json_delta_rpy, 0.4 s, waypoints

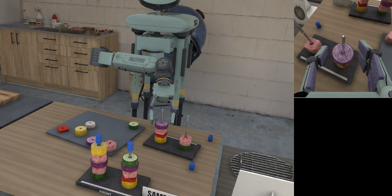R 788 220 101, 75 20 -63, 26 -96 1, 66. Base. Camera 1672 429 526, -89 -28 -35, -31 95 5

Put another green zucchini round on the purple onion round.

{"arm": {"position": {"x": -47.3, "y": -50.9, "z": 5.6}, "rotation": {"roll": 0.4, "pitch": -0.6, "yaw": 0.0}, "grip": 0.52}, "base": {"forward": -0.1, "left": 0.0, "turn_left": 0.0}}
